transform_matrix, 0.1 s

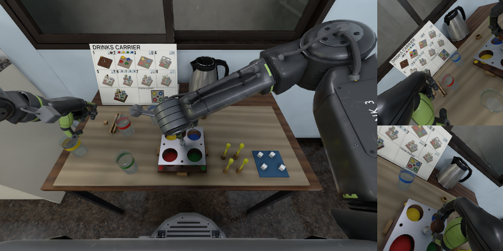R 410 26 156, 0 1 -100, 97 -25 0, 25, tips 16 26 124, 23 65 125, 7 65 124, -10 43 56, -22 42 51. L 385 317 216, 0 0 -100, -97 25 0, 27, tips 16 -18 107, 16 -76 108, 6 -43 74, -10 -40 66, -22 -39 59. Base. Head 0 52. Camera 97 3 586, 62 0 -78, 0 -100 0
right matrix: 0.250 0.968 -0.002 0.410 0.968 -0.250 0.007 0.026 0.007 -0.003 -1.000 0.156; gripper: 0.025; thumb: 0.016 0.026 0.124; index: 0.023 0.065 0.125; middle: 0.007 0.065 0.124; ring: -0.010 0.043 0.056; little: -0.022 0.042 0.051
left matrix: -0.254 -0.967 -0.003 0.385 -0.967 0.254 -0.001 0.317 0.002 0.003 -1.000 0.216; gripper: 0.027; thumb: 0.016 -0.018 0.107; index: 0.016 -0.076 0.108; middle: 0.006 -0.043 0.074; ring: -0.010 -0.040 0.066; little: -0.022 -0.039 0.059
base: 0.000 0.000 0.000
head: -0.001 0.900

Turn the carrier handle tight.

right matrix: 0.643 0.766 -0.001 0.409 0.766 -0.643 -0.001 0.025 -0.002 0.000 -1.000 0.157; gripper: 0.009; thumb: 0.016 0.035 0.122; index: 0.022 0.060 0.124; middle: 0.007 0.062 0.123; little: -0.021 0.041 0.052
left matrix: -0.255 -0.967 -0.003 0.384 -0.967 0.255 -0.001 0.316 0.002 0.003 -1.000 0.215; thumb: 0.016 -0.017 0.107; index: 0.016 -0.077 0.108; middle: 0.006 -0.044 0.074; little: -0.021 -0.039 0.059
